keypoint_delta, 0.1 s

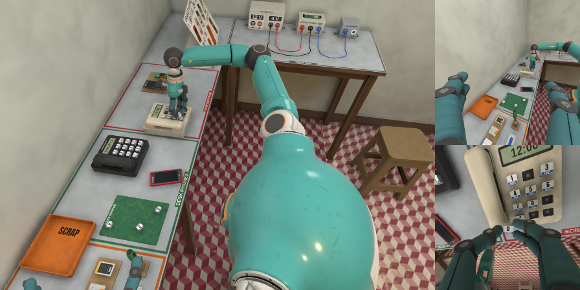R -158 784 819, -2 99 -16, 37 15 92, 15, tips 0 -16 146, 12 16 146, -12 16 147. L -199 457 110, -31 17 93, 95 14 29, 126, tips 0 75 145, 12 -74 147, -12 -74 147. Base. Camera 879, 0 77 64, 100 0 0

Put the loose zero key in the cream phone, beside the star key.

R509509541509502510491498485t500505498i500498499m500495498 L500500500 B500500500
